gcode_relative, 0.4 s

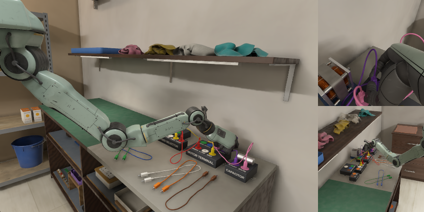R 792 -395 52, 53 21 -82, 36 -93 -1, 0, tips 20 42 128, 25 68 130, 8 53 77, -13 51 68. Base. Camera -25 -810 468, 65 72 -25, 75 -66 3

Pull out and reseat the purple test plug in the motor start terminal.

G91 G1 X-0.1 Y0.3 Z7.9
M100 (thumb) 0.7 2.3 -0.3
M100 (index) 0.8 -2.8 -0.5
